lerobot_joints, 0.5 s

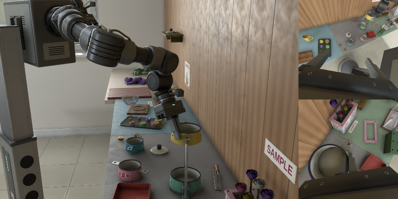R joints -58 73 43 105 -79 -44 -6, 218 -736 230, -4 -51 -86, -99 -10 11, 5. L joints 131 22 -101 144 -35 -3 -33, 323 -10 532, 10 -61 -78, -96 -27 8, 110. Torso joints 928. Base. Camera -499 -1435 659, 62 74 -28, 76 -65 -2
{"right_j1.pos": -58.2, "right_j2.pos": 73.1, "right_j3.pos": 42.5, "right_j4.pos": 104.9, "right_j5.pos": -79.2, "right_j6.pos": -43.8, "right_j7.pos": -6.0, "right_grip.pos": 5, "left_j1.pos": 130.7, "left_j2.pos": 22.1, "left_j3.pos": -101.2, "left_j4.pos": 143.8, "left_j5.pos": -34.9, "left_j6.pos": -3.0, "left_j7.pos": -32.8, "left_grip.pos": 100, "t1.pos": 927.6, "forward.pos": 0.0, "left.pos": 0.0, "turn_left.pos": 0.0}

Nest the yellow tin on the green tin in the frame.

{"right_j1.pos": -57.5, "right_j2.pos": 73.2, "right_j3.pos": 39.3, "right_j4.pos": 104.0, "right_j5.pos": -75.7, "right_j6.pos": -44.4, "right_j7.pos": -7.2, "right_grip.pos": 0, "left_j1.pos": 130.7, "left_j2.pos": 22.2, "left_j3.pos": -101.2, "left_j4.pos": 143.8, "left_j5.pos": -34.9, "left_j6.pos": -3.0, "left_j7.pos": -32.8, "left_grip.pos": 100, "t1.pos": 927.7, "forward.pos": 0.0, "left.pos": 0.0, "turn_left.pos": 0.0}
